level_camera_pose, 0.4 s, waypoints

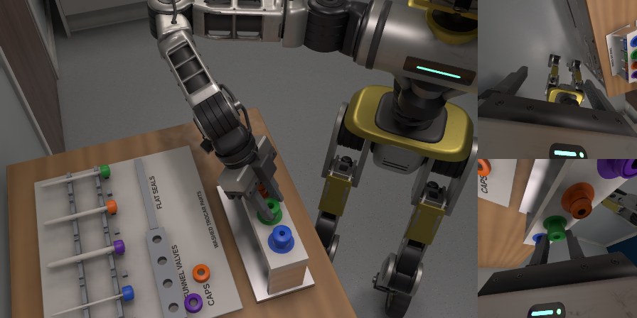R 56 750 484, 45 86 -23, 45 1 89, 33. L 415 528 419, 0 100 0, -93 0 37, 110. Base. Camera 910, 0 79 62, 100 0 0
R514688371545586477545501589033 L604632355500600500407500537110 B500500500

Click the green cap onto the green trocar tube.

R514690371544587477545500589000 L603632354500600500407500537110
